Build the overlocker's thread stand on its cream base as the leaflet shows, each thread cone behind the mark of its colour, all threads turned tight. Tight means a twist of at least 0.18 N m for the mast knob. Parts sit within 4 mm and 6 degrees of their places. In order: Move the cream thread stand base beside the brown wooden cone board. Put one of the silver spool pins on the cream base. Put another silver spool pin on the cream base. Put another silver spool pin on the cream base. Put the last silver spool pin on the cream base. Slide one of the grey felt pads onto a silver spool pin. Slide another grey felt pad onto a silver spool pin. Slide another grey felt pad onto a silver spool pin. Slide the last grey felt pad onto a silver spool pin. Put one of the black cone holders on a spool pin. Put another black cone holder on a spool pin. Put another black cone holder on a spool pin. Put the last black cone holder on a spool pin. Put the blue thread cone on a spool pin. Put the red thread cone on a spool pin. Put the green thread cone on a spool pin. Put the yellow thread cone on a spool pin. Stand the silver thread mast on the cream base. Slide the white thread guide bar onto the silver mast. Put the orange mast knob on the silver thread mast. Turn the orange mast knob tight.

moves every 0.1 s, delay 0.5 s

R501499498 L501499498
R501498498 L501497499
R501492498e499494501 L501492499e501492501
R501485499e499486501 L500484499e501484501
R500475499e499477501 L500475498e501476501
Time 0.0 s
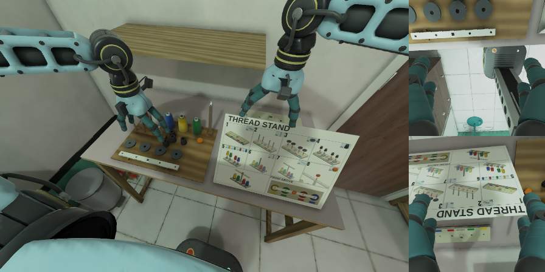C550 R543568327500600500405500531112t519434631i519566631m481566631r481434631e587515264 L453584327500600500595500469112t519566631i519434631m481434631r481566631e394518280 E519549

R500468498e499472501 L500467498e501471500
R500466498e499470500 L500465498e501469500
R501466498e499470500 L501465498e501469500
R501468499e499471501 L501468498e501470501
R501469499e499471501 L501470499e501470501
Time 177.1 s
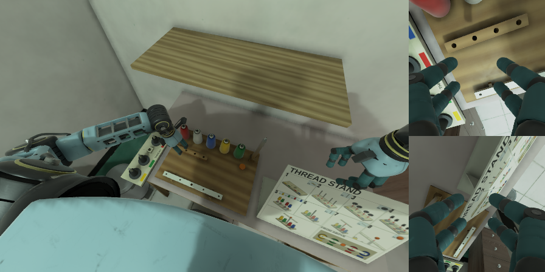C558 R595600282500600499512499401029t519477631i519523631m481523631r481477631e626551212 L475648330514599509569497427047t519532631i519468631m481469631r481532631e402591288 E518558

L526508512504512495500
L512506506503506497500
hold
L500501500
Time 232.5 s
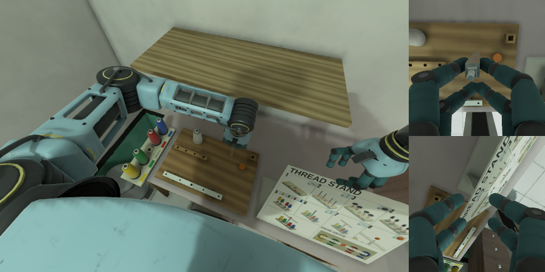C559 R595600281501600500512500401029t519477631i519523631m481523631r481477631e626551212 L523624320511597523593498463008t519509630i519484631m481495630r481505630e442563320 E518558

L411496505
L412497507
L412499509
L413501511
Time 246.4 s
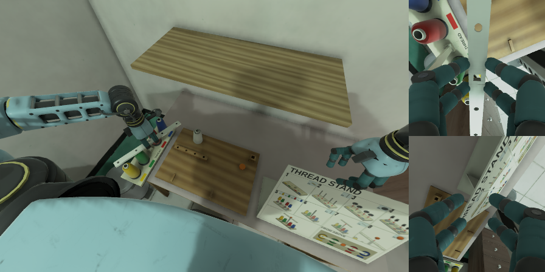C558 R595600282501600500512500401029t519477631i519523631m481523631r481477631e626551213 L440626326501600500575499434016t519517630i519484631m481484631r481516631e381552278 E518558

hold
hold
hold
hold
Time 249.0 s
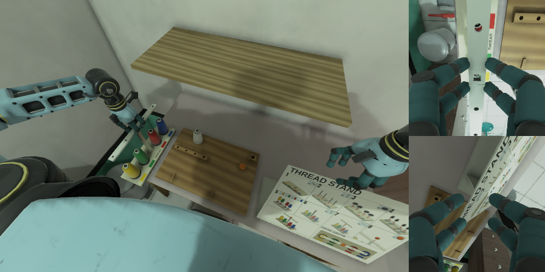C558 R595600282501600500512499401029t519477631i519523631m481523631r481477631e626551212 L428625335501600500593499464016t519517630i519484631m481484631r481516631e381551277 E518558

hold
hold
hold
hold
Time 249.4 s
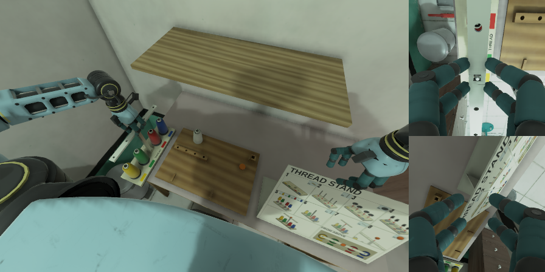C558 R595600282501600500512499401029t519477631i519523631m481523631r481477631e626551212 L428627335501600500593499464016t519517630i519484631m481484631r481516631e381551277 E518558

L500500499
L500501499t500490496i500517492m500518492r500482492
Lt500497499i500506498m500506498r500494498
Lt500501500i500499500m500499500r500501500
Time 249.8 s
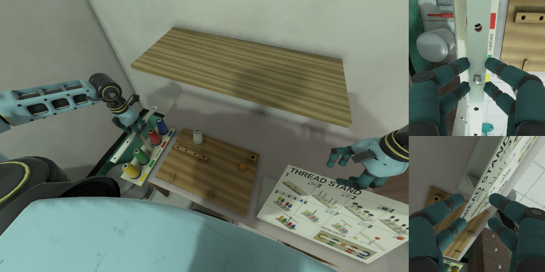C558 R595600282501600500512499401029t519477631i519523631m481523631r481477631e626551212 L428629335501600500593499464016t519517630i519484631m481484631r481516631e381552278 E518558

L500500499t500503500i500497500m500497500r500503500
Lt500505500i500495500m500495500r500505500
Lt500507500i500492500m500492500r500507500
Lt500505501
Li500496500m500496500
hold
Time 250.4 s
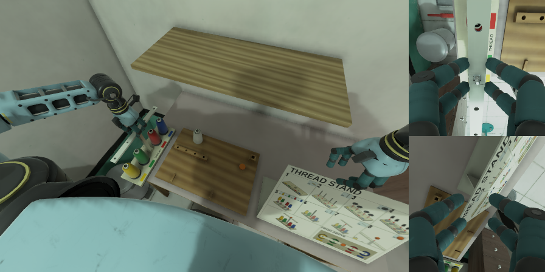C558 R595600282501600500512499401029t519477631i519523631m481523631r481477631e626551212 L428629335501600500593499464019t519518630i519483631m481482631r481518631e381552278 E518558

hold
L501485499500499500500
L505471498500497500500t500499500m500501500r500499500
L521465495500488500500t500495499i500507499m500507499r500493499
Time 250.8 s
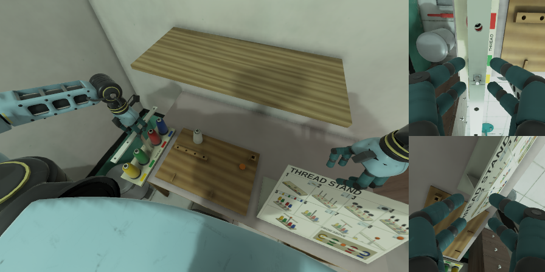C558 R595600282501600500512499401029t519477631i519523631m481523631r481477631e626551212 L428629335501600500593499464033t519525631i519476631m481475631r481524631e381552278 E518558

L541471492500478500500t500497500i500503500m500503500r500496500
L559490489499468500500t500494499i500509498m500509498r500491498
L570509487499462500500t500501500i500499500m500500501r500500501e523509546
L576523486499459500500t500501500i500499500m500499500r500501500e531511552
L577529485500458500500i500497501m500497501r500503501
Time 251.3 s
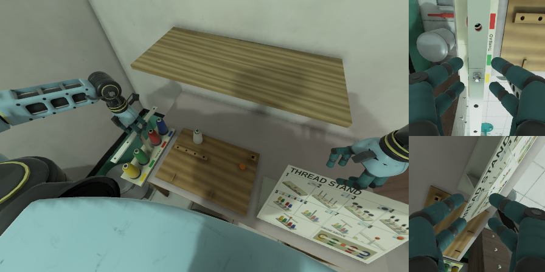C559 R595600282501600500512499401029t519477631i519523631m481523631r481477631e626551212 L428626335501600500594499465033t519525631i519475631m481475631r481525631e381551277 E518558

L577531484500457500500
L577532483500457500500
L578532483500457499500
L579532484500457499500
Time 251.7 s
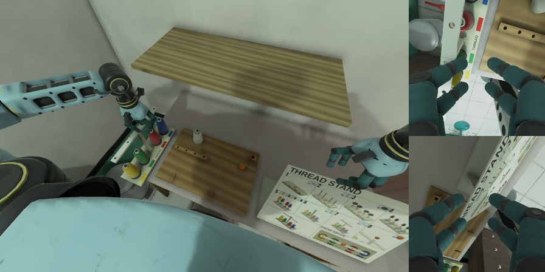C558 R595600282501600500512500401029t519477631i519523631m481523631r481477631e626551213 L446622332501600500600499497024t519521630i519481630m481481631r481519631e387553289 E518558

L579532484500457499500e568528536
L579533484500457499500
L578533484500457499500
L578533484500457499500
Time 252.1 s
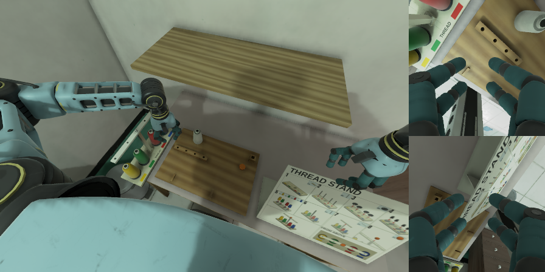C559 R595600281501600500512499401029t519477631i519523631m481523631r481477631e626551212 L469632328500600499592500540027t519522631i519478631m481479631r481521631e401560305 E518558

L578532484500456499500
L578532484501456499500
L578533484501456499500
L577533484500457499500
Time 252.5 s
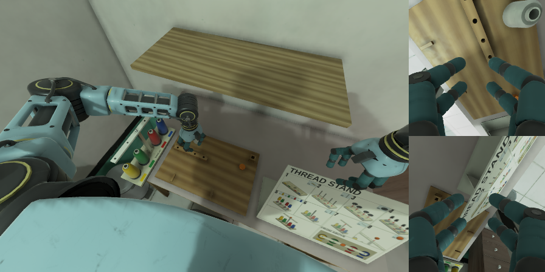C559 R595600281501600500512499401029t519477631i519523631m481523631r481477631e626551212 L493642324500600499565501576027t519522631i519478631m481479631r481521631e422569315 E518558

L576532485500458499500
L571531486500460499500
L556529488501468499500
L538527491501477499500
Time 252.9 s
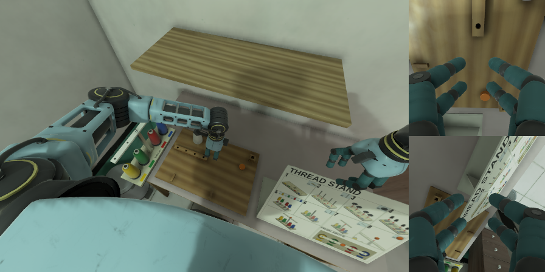C559 R595600281501600500512499401029t519477631i519523631m481523631r481477631e626551212 L516652319500600499525501597027t519522631i519478631m481479631r481521631e445579315 E518558

L520519495
hold
hold
hold
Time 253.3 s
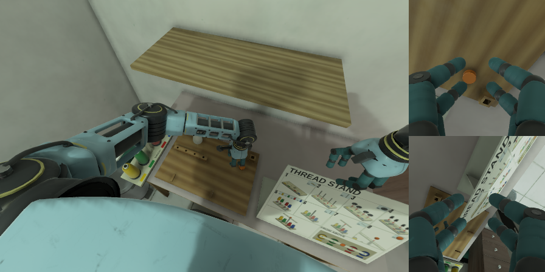C559 R595600281501600500512499401029t519477631i519523631m481523631r481477631e626551212 L539662315500600499482501598027t519522631i519478631m481479631r481521631e468586307 E518558

hold
hold
hold
hold
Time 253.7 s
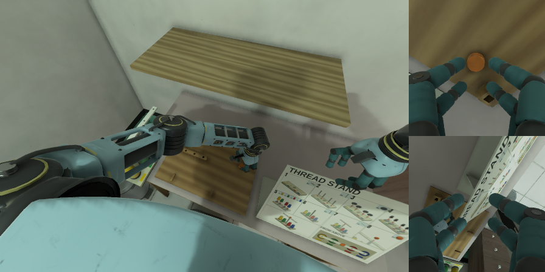C558 R594600282501600500512500401029t519477631i519523631m481523631r481477631e625551213 L547667314500600500468501595027t519522631i519478631m481479631r481521631e475587302 E518558

L498500500
L497500500
hold
hold
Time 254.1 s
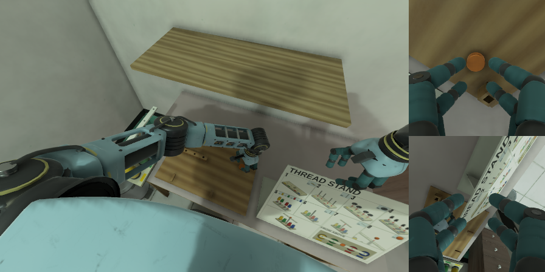C558 R595600281501600500512500401029t519477631i519523631m481523631r481477631e626551212 L547668314501600500467500595027t519522631i519478631m481479631r481521631e475587302 E518558

hold
hold
L499509498
L498519497
L498526496
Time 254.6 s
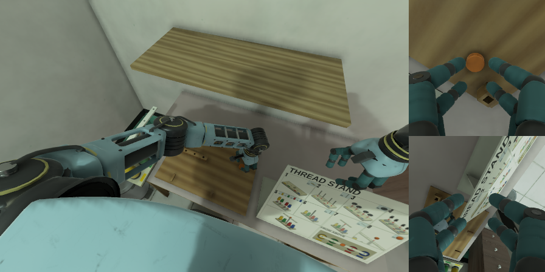C558 R595600281501600500512500401029t519477631i519523631m481523631r481477631e626551212 L547668314501600500467500595027t519522631i519478631m481479631r481521631e475587302 E518558

L498525497
L499517498
hold
hold
Lt500496500i500504500m500505500r500495500
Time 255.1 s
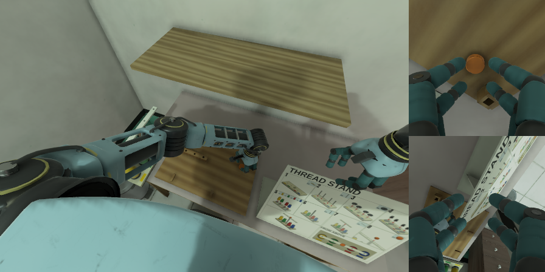C558 R595600281501600500512500401029t519477631i519523631m481523631r481477631e626551212 L547671314501600500467501595027t519522631i519478631m481479631r481521631e476589300 E518558

hold
Lt500496500i500504500m500505500r500495500
Lt500496500i500504500m500505500r500495500
Lt500496500i500504500m500505500r500495500
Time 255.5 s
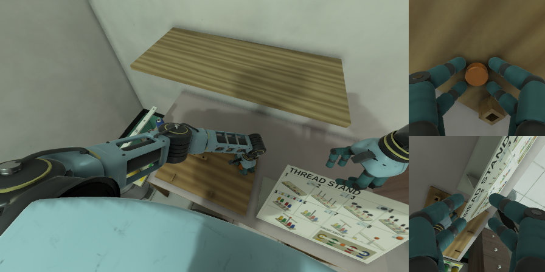C558 R595600281501600500512500401029t519477631i519523631m481523631r481477631e626551212 L547677313501600500467501595027t519522631i519478631m481479631r481521631e478590298 E518558

Lt500496500i500504500m500505500r500495500
Lt500496500i500504500m500505500r500495500
Lt500496500i500504500m500505500r500495500
Lt500496500i500504500m500505500r500495500
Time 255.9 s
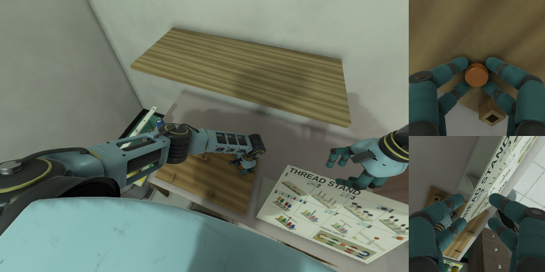C558 R595600281501600500512500401029t519477631i519523631m481523631r481477631e626551212 L547677313501600500468500595020t519518631i519482631m481483631r481517631e478590298 E518558

Lt500496500i500504500m500506500r500494500
Lt499500500i500499500m500506499r500500499
Lt500498499i500505498m500506497r500495497
Lt500494498i500510496m500510495r500490495
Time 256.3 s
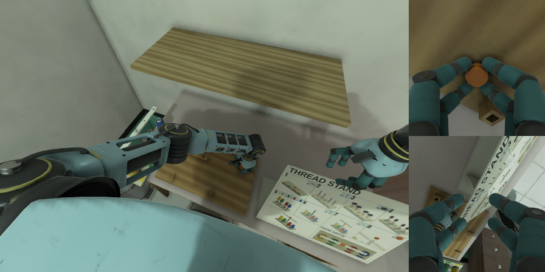C558 R595600281501600500512500401029t519477631i519523631m481523631r481477631e626551212 L547677313501600500467500595010t519513631i519486631m481489631r481511631e478590298 E518558

Lt500491496i500514494m500512493r500486493
Lm500511494r500487494
Lm500512494r500487494
hold
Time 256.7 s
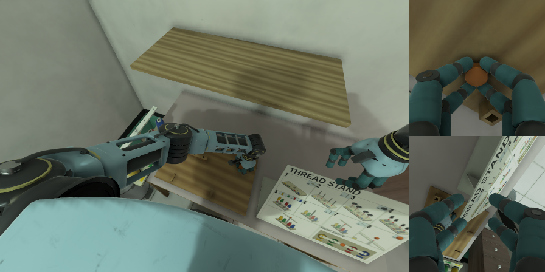C558 R595600281501600500512500401029t519477631i519523631m481523631r481477631e626551212 L547677313501600500467500595008t519512631i519487631m481492632r481509632e478590298 E518558

hold
L497485500500499500500
L492471502500497500500
L476460510500490500500
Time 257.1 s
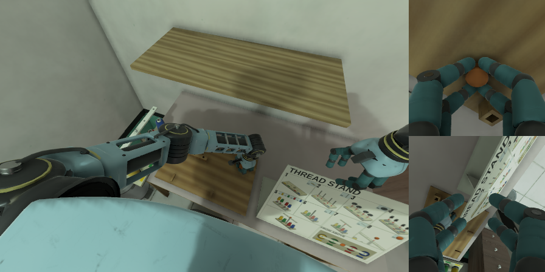C558 R595600281501600500512500401029t519477631i519523631m481523631r481477631e626551212 L547677313501600500467500595002t519509630i519490630m481494630r481507630e478590298 E518558

L457458518500482500500
L441460526499474500500
L431463529499470500500
L427465530499468500500
